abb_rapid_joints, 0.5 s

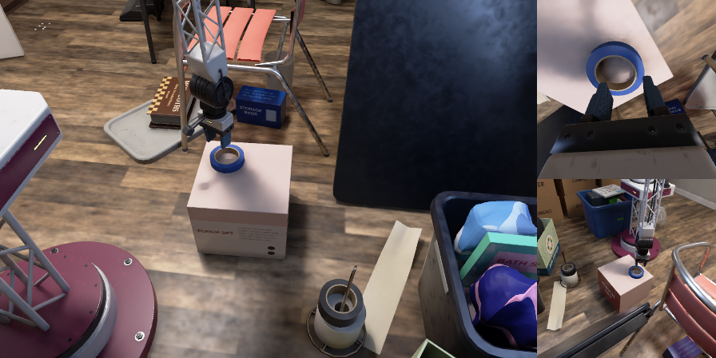R joints -54 39 50 88 -5 3 -4, 391 518 337, 0 0 -100, -89 45 0, 48. Camera 665 -369 1125, -9 68 -73, 99 13 0
MoveAbsJ [-54.5,38.8,49.7,88.0,-4.5,3.4,-4.5], vmax, fine, tool0;
g_MoveTo 48.2;

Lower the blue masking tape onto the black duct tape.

MoveAbsJ [-56.3,39.7,49.9,87.2,-4.0,3.3,-3.2], vmax, fine, tool0;
